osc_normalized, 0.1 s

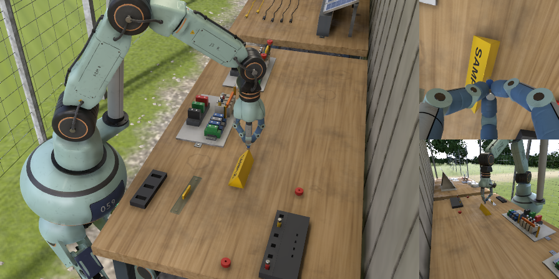R 366 297 111, 3 1 -100, 100 1 3, 5, tips 0 -9 146, 10 5 146, -9 5 146. Base. Camera 895 -664 935, -46 65 -60, 82 57 0

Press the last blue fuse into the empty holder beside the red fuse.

[-0.116, 0.124, 0.014, -0.003, -0.005, 0.154, 1.00, 0.000, 0.000, 0.000, 0.000, 0.000, 0.000, 0.000, 0.000, 0.000, 0.000, 0.000, 0.000]
